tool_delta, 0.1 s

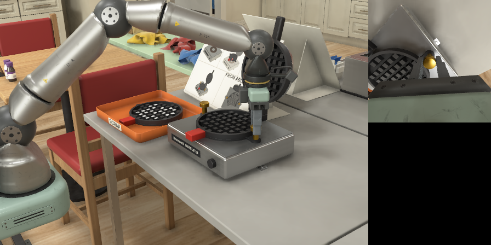R 170 496 1099, 0 100 0, -1 0 -100, 28. Camera 607, -2 40 92, 100 4 0

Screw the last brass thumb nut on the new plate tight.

R500500500500500552472
